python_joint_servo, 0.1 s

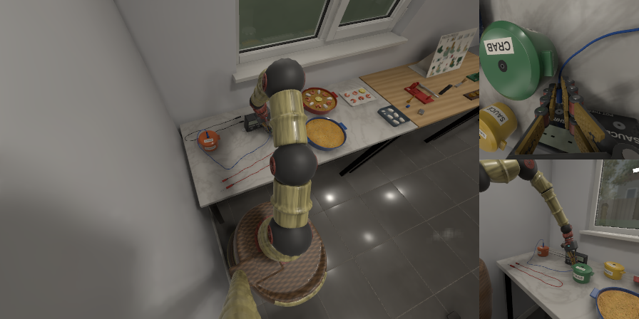R joints 18 40 14 88 -37 37 14, 636 -298 46, -2 -38 -93, 2 92 -38, 9. Torso joints 272. Camera 41 162 887, 46 -20 -86, -39 -92 0
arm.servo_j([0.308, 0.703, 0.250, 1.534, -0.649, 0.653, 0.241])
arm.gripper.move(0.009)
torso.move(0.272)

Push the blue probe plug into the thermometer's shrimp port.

arm.servo_j([0.306, 0.717, 0.243, 1.515, -0.638, 0.664, 0.230])
arm.gripper.move(0.000)
